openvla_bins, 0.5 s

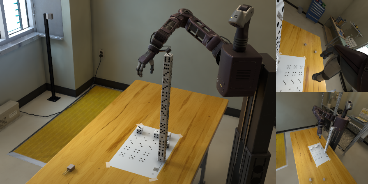R 42 -98 1836, -2 89 46, -82 25 -51, 57, tips 12 4 105, 19 74 106, 6 74 106, -9 34 55, -18 33 50. Base. Camera 1261, 2 -88 -47

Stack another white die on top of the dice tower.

121 189 200 129 170 151 181 128 128 128 128 128 128 128 128 128 128 128 128 128 128 128 128 128 128
